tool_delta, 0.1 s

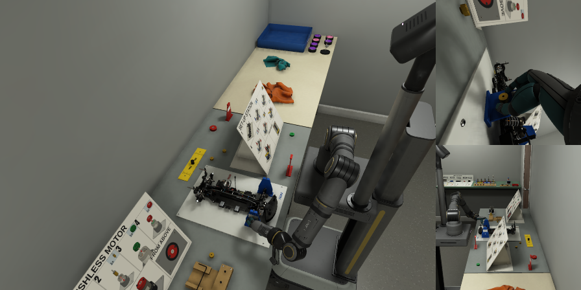R 79 1019 622, -18 69 70, -78 -54 33, 16, tips 13 19 105, 13 60 105, 6 37 62. Base. Camera 1066, -4 68 73, 100 6 0

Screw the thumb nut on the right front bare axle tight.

R500503499536500475501t500499500i500500500m500500500
